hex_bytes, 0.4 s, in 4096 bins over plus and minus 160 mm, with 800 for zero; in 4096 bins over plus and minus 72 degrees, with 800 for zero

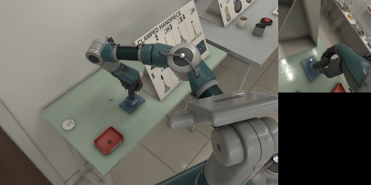R -54 751 650, 1 100 0, 99 -1 -16, 20, tips 15 29 124, 24 65 125, 6 65 125, -10 43 56, -22 42 51. Base. Camera 864, -2 77 64, 100 3 0

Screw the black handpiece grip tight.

80F80B8017FC80293AF1F800800800800800800800800800800800800800800800800800800
